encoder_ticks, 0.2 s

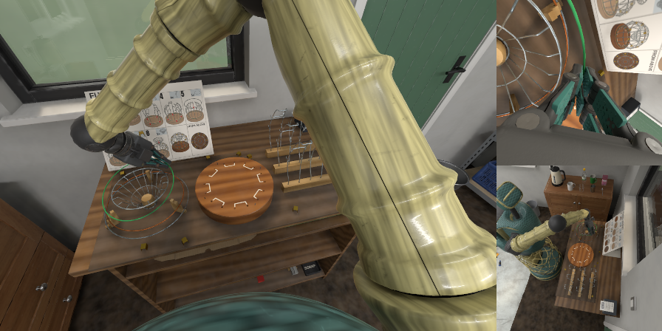R joints 129 -10 53 98 -77 -71 44, 681 191 979, 42 -36 -83, 63 -54 56, 4. Torso joints 606. Base. Head -9 44. Camera 131 -13 1458, 71 -11 -70, -16 -99 0
3520,1929,2651,3161,1177,1241,2548,4,606,0,0,2048,1944,2553

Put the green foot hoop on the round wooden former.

3497,1981,2682,3152,1211,1250,2497,1,607,0,0,2048,1945,2553
